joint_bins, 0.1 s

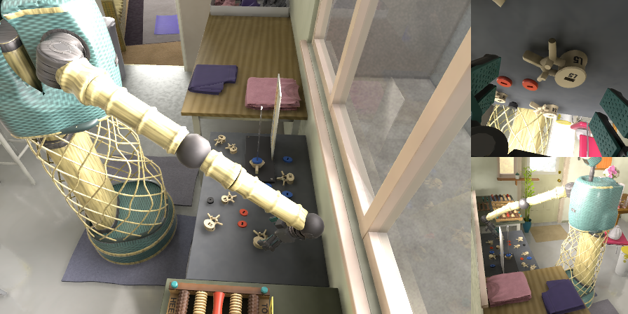R joints 66 36 54 14 143 100 9, 713 -631 68, -51 40 -76, -62 -79 -1, 107. Torso joints 813. Base. Camera 462 -1223 1171, 13 68 -72, 98 -19 0

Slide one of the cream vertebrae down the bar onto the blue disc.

128 128 128 127 128 128 127 243 128 128 128 128
